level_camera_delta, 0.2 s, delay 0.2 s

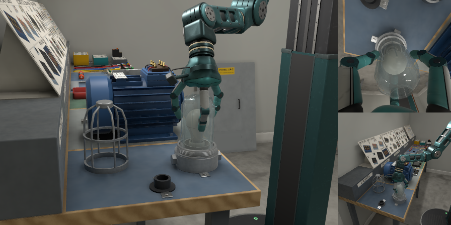R 76 257 877, -2 99 16, -12 -16 98, 79, tips 0 -48 152, 42 24 152, -41 24 152. Base. Camera 387, 0 27 96, 100 -2 0

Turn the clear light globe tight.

R498500499500564501485t500512498i485491497m514491497 B500500500
